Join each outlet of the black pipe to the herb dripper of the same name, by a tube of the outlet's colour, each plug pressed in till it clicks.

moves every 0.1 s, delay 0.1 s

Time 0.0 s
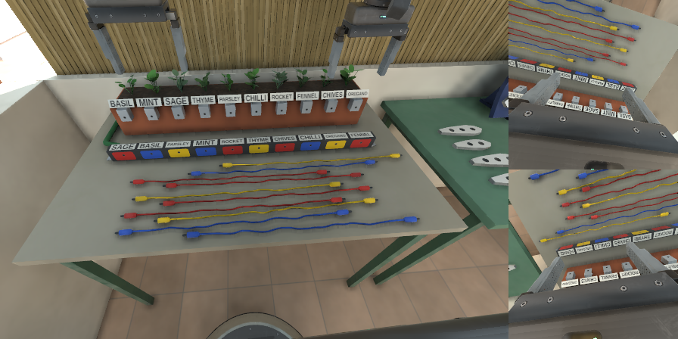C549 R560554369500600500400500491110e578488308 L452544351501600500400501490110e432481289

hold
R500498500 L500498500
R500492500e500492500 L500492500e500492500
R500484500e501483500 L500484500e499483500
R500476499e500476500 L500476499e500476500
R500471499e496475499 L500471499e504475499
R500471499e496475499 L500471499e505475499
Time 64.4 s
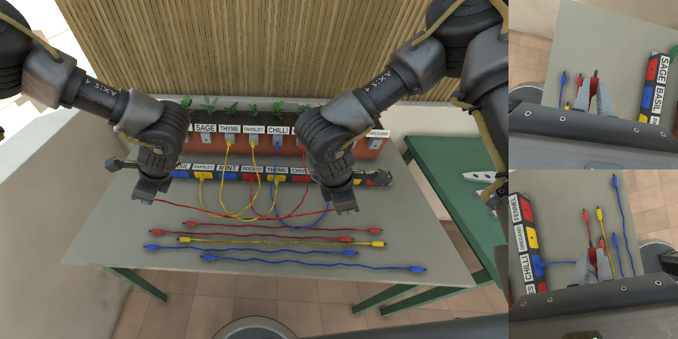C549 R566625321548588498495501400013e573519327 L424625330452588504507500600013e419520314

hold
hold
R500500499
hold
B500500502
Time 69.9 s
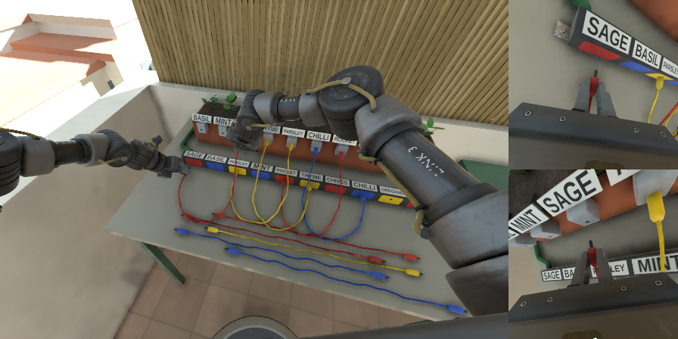C549 R487637399482583554591534477013e545551331 L435655382541582540591466477013e386562306

R504499510 L503499510
R506499513 L505499514
R506499514 L505499514
R505499513 L504499514
R503500512 L504499512
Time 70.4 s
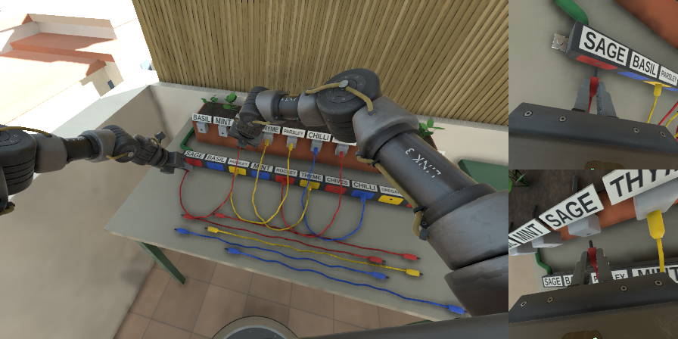C549 R490636404483583553591534477013e545552331 L436655387541582539591466477013e391563308

R502500511 L503500512
R502500512501500500500 L503500512
R503499512 L503500512
R504499514e496510499 L503499513
R504499514 L503499514501499500500
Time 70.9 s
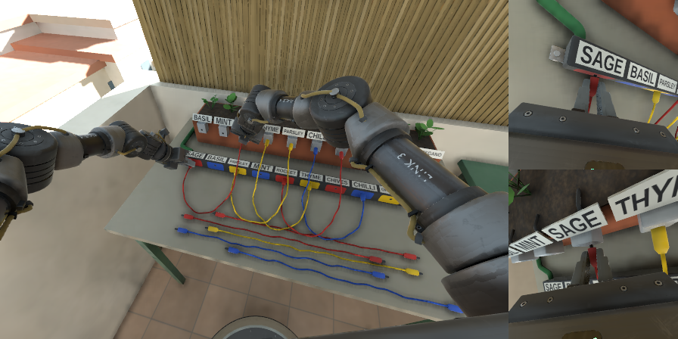C548 R491637409482583553591534477013e542555331 L438655393541583538591465477013e397565312

R504499515 L503499515
R504499515 L504499515
R504500512 L503500512
R503500507 L502499507
R502500504 L501499503
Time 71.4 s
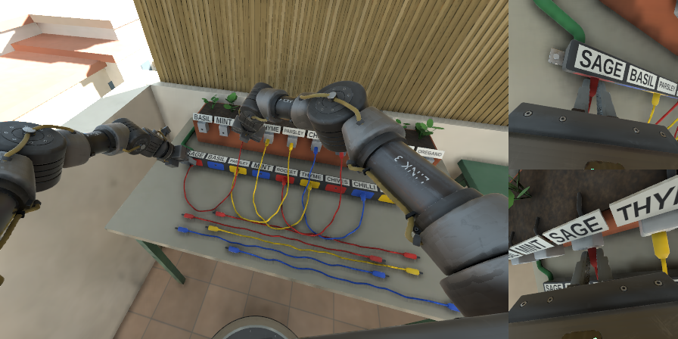C548 R491636411482583552591534477013e541557331 L438655395541583538591466478013e400566314

R501500501 L500499501
R501499499501501500500 L500499499
R500499498 L499499498
hold
hold
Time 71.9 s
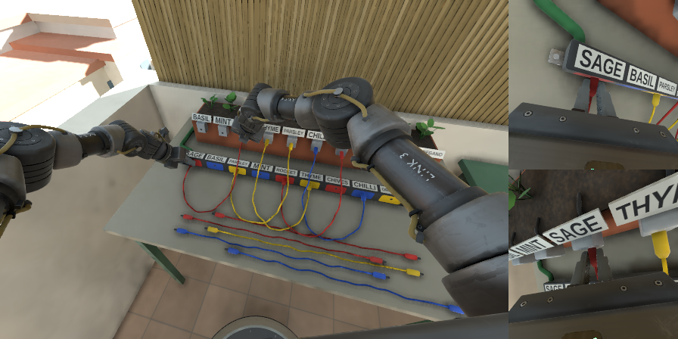C549 R491636409482582554591534478013e543555330 L438655392541582539591466478013e397565311

hold
R500499498
R500499499500500500516 L499499499500500500516
R500500499 L499499499
R500499500
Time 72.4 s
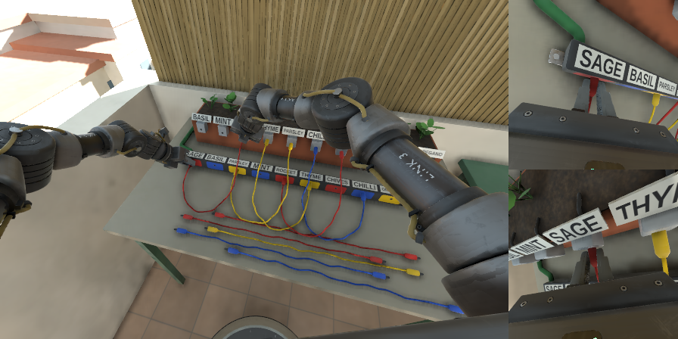C549 R490636409482582554591534477014e543555330 L438655392541582540591466478013e396565311

R501499500 L500498500
R502496499 L500495501
R503491496 L499490500
R503484489 L495480497
R503478479 L491469495
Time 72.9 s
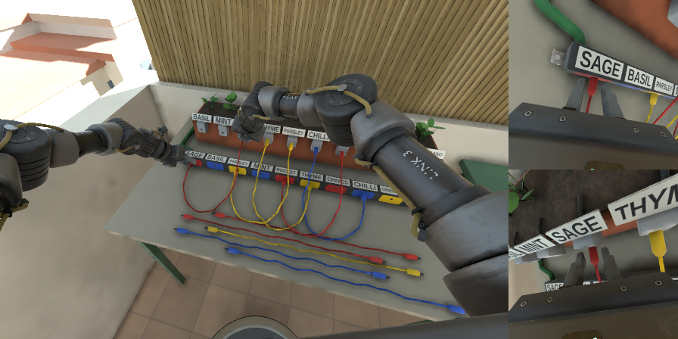C549 R491634408482582554591534477029e544554330 L437652392541582540591466478029e396563311

R505476469 L488459492
R506480460 L488455486
R506487455 L490459479
R505494456e518484500 L493468471
R503499463 L497481469e476480482
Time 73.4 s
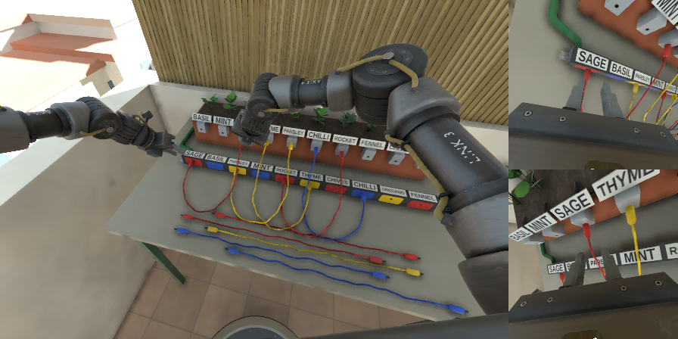C549 R493625391482582554591535478029e557543332 L432633386541582540591466478029e385549306

R502501474 L499491475e484487487
R501501484 L501498485
L501501493
hold
hold
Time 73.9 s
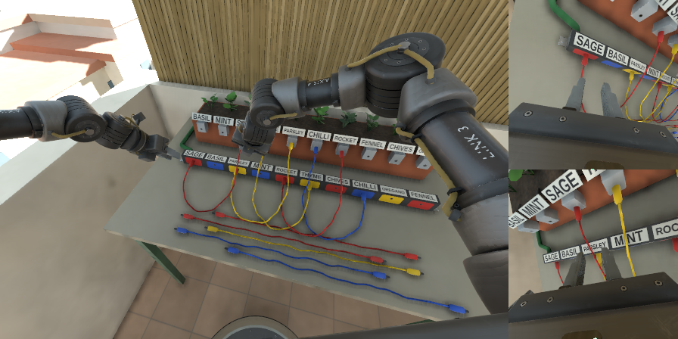C549 R494624382482582554591534478029e560539332 L432629377541582540591466478029e377543300

hold
B500500499
B500500490
R501500500 B500500473
R503500500 L502500501 B500500454
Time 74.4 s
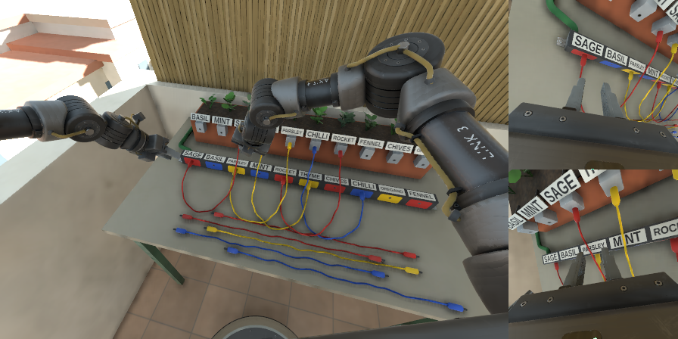C549 R495624382483582554591534477029e560539333 L432629377541582540591465478029e377543299

L504499501 B500500441
L505499501 B500500434
R502500500500501500500 B500500435
B500500442
R499499499500500500500 B500500456
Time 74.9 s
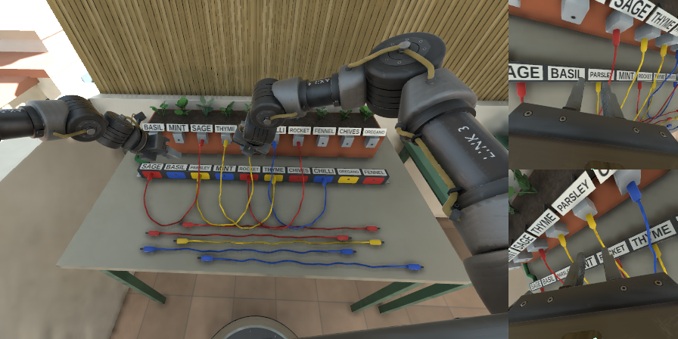C549 R495625382483582554591534477029e560539332 L432629377541582540591466478029e377543300

R498499499 L498500499 B500500474
L498500499
R497500499 L497500499
hold
hold
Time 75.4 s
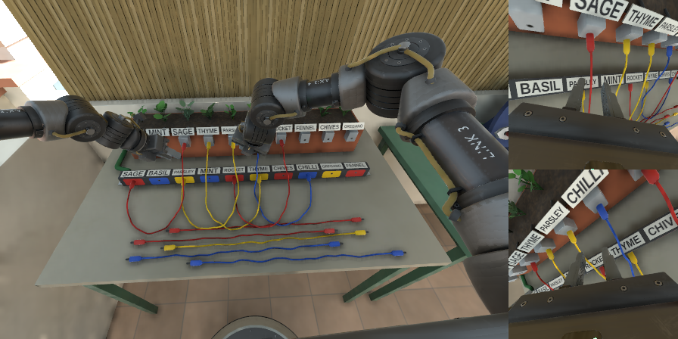C549 R495624382482582554591534477029e560539332 L432629377541582540591466478029e377543300

hold
hold
R504500498500502500496 L501500497500497501496
R508500495500504499500 L501500494500494501500
R516501491500506498500 L502500490501489502500
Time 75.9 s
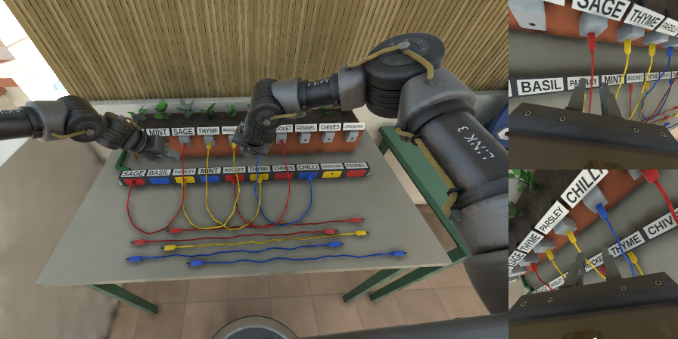C549 R495625381484582554591534475029e560539332 L432629376539583541592466480025e377543300

R523502488499509498500 L504501486501484503500
R529503486499512497500 L505501483500481504500
R533503484498513496500 L505501482500481504500
R535503482498514496500 L505501482500481504500
R536503481498515496500 L504501482500480503500
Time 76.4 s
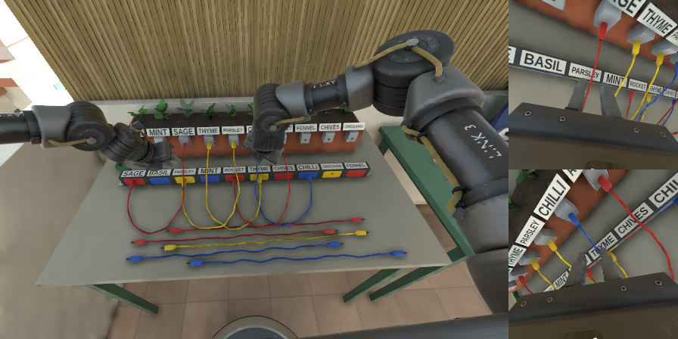C549 R508626375497584554587529459025e563538332 L434630369522584550596471507025e376542299

R535504481498515496500e501492499 L505501482499480503500e520491513
R535504481498515496500e497484497 L505501481499480504500
R535504481497514497500e496483497 L504502480499480504500
R536503480497515497500e496481496 L504502480498480504500
R536503480497515497500e500487497 L504501480498480504500
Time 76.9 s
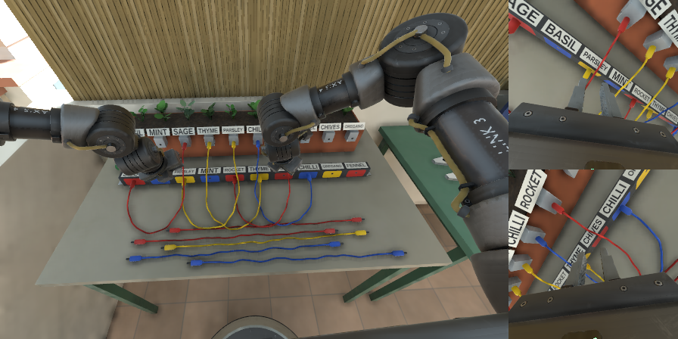C549 R526628365515585550575523438025e564533331 L436631360499585553589477539025e386538305

R535504481497515497500e504495499 L505501480498480504500
R535504481496514497500e503492498 L504502479498479503500
R535504480496514497500e503491498 L505503479497479503500
R534503479497515497500e505493498 L505504479497479503500e542496514
R534502480497515497500 L505504479497479503500e545488511
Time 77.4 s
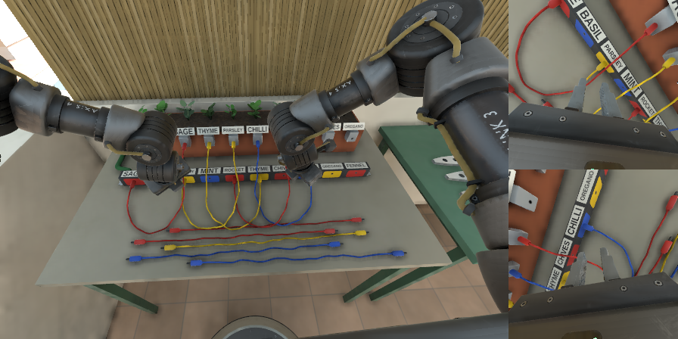C549 R543630355530587540558516420025e565528330 L438631350478586545572483568025e404535314

R534503480496515498500 L505505479497480503500e547484508
R535504480496515498500 L505505479496480502500e543490506
R534506480496514498500e511496499 L506507479496480502500e535496505
R533508480496514498500e510495498 L505509479496479502500e533499504
R531510480496514498500e513500499 L504510479496479502500e529503503
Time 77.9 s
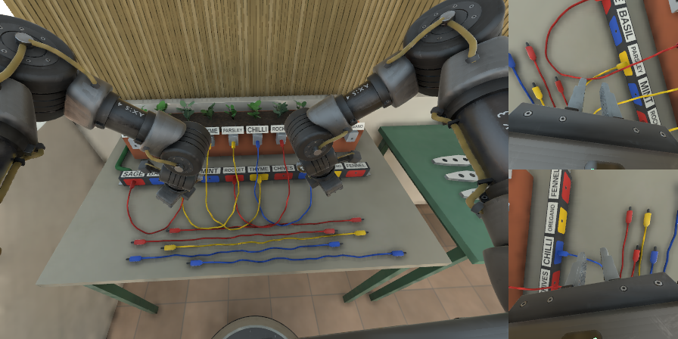C549 R560632345541587525537510407025e571528330 L440635339461587529545490589025e424531318

R530512480496515499500 L505510480497480501500e519509503
R530516481496515499500 L505511480496480501500e513513503
R528520483496514499500 L505513481496480501500e516509502
R524521485496512499500 L505514482496481500500e517505501
R520519487497510500500e519520500 L505513484497483500500
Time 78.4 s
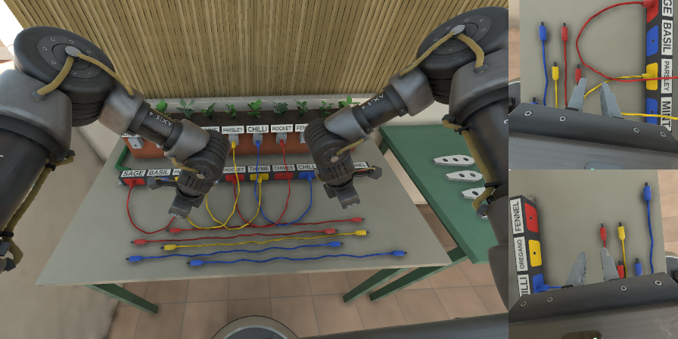C549 R574638337547588510515503401025e579531330 L443639330453588511515496599025e435534319

R514515490498507500500e516518500 L505512486497487500500
R510511494 L504512487498492500500
R504505498 L503507493
L500504497500499500500
hold
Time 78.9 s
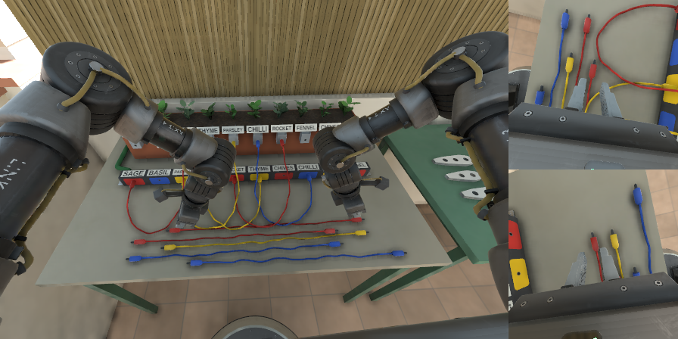C549 R580645333548588502505500400025e586538330 L445645324452588498496500600025e439539320

L500500499
hold
R502502500 L498502500
R506505500 L492505500
R512512500500499500500 L485512499
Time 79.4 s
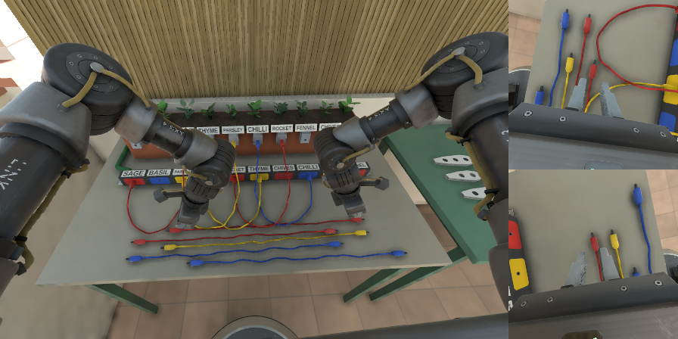C549 R581646333548588502505500400025e586539330 L444645324452588498495500600025e439539320

R516520500500498500500 L480519498500500499500
R515525500500498500500 L481524498
R510525500500498500500 L486525499
R505522500 L493523500
R502517500 L497518500
